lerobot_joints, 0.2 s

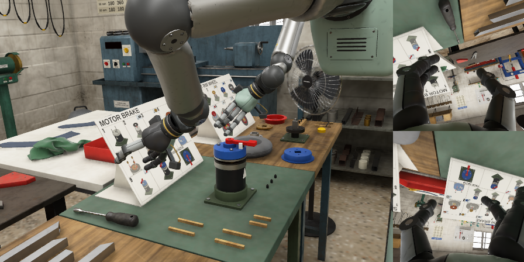R joints 94 50 -147 130 15 -65 0, 505 -208 202, 76 5 -65, -24 95 -21, 90, tips 0 -54 145, 23 102 129, 0 53 147, -23 100 131. L joints 82 61 -128 123 6 -61 -9, 554 263 202, 78 4 -62, 19 93 30, 77, tips 0 46 145, 23 -44 147, 0 -49 147, -23 -78 145. Torso joints 902. Base. Camera -50 987 543, 47 -84 -28, -88 -48 -5
{"right_j1.pos": 93.9, "right_j2.pos": 50.1, "right_j3.pos": -147.2, "right_j4.pos": 130.4, "right_j5.pos": 14.9, "right_j6.pos": -64.6, "right_j7.pos": 0.5, "right_grip.pos": 71, "right_thumb_x.pos": 0.0, "right_thumb_y.pos": -54.1, "right_thumb_z.pos": 145.3, "right_index_x.pos": 23.0, "right_index_y.pos": 102.4, "right_index_z.pos": 129.1, "right_middle_x.pos": 0.0, "right_middle_y.pos": 53.3, "right_middle_z.pos": 146.9, "right_ring_x.pos": -23.0, "right_ring_y.pos": 100.1, "right_ring_z.pos": 131.4, "left_j1.pos": 82.1, "left_j2.pos": 60.8, "left_j3.pos": -128.0, "left_j4.pos": 123.5, "left_j5.pos": 6.4, "left_j6.pos": -60.7, "left_j7.pos": -8.7, "left_grip.pos": 61, "left_thumb_x.pos": 0.0, "left_thumb_y.pos": 45.9, "left_thumb_z.pos": 145.1, "left_index_x.pos": 23.0, "left_index_y.pos": -44.3, "left_index_z.pos": 146.9, "left_middle_x.pos": 0.0, "left_middle_y.pos": -48.9, "left_middle_z.pos": 146.8, "left_ring_x.pos": -23.0, "left_ring_y.pos": -77.6, "left_ring_z.pos": 145.3, "t1.pos": 902.3, "forward.pos": 0.0, "left.pos": 0.0, "turn_left.pos": 0.0}

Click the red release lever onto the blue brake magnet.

{"right_j1.pos": 93.8, "right_j2.pos": 50.0, "right_j3.pos": -146.9, "right_j4.pos": 130.5, "right_j5.pos": 14.5, "right_j6.pos": -64.7, "right_j7.pos": 0.7, "right_grip.pos": 72, "right_thumb_x.pos": 0.0, "right_thumb_y.pos": -54.5, "right_thumb_z.pos": 145.2, "right_index_x.pos": 23.0, "right_index_y.pos": 102.7, "right_index_z.pos": 128.9, "right_middle_x.pos": 0.0, "right_middle_y.pos": 53.2, "right_middle_z.pos": 146.8, "right_ring_x.pos": -23.0, "right_ring_y.pos": 103.3, "right_ring_z.pos": 128.3, "left_j1.pos": 82.1, "left_j2.pos": 60.8, "left_j3.pos": -128.0, "left_j4.pos": 123.5, "left_j5.pos": 6.4, "left_j6.pos": -60.7, "left_j7.pos": -8.7, "left_grip.pos": 61, "left_thumb_x.pos": 0.0, "left_thumb_y.pos": 45.8, "left_thumb_z.pos": 145.1, "left_index_x.pos": 23.0, "left_index_y.pos": -44.4, "left_index_z.pos": 146.9, "left_middle_x.pos": 0.0, "left_middle_y.pos": -49.3, "left_middle_z.pos": 146.8, "left_ring_x.pos": -23.0, "left_ring_y.pos": -77.5, "left_ring_z.pos": 145.4, "t1.pos": 902.3, "forward.pos": 0.1, "left.pos": 0.2, "turn_left.pos": 0.0}
